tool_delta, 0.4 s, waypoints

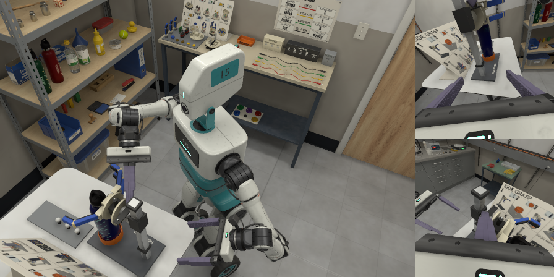R -203 823 521, 7 59 -80, -100 -1 -9, 0. L -30 994 478, -89 43 14, 20 9 98, 128. Base. Camera 1134, 3 72 70, 100 -4 0

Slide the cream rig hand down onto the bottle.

R439499546501499500500 L500500500 B500500500
